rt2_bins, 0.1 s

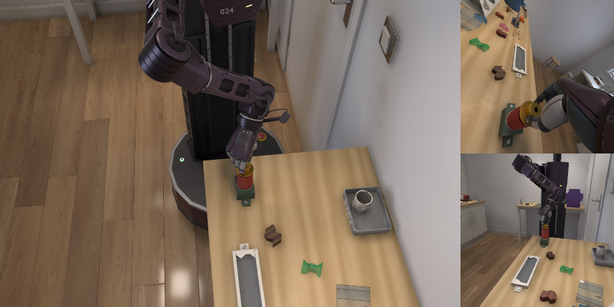R 472 -103 126, 0 1 -100, 70 -71 -1, 12, tips 12 22 104, 14 57 106, 5 37 56, -8 34 51, -17 33 46. Base. Camera 1114 -356 1146, -55 18 -81, 33 94 -1

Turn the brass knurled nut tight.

0 128 129 128 128 127 86 255 128 127 129 128 128 128 128 128 128 128 128 128 128 128 128 128 128 128
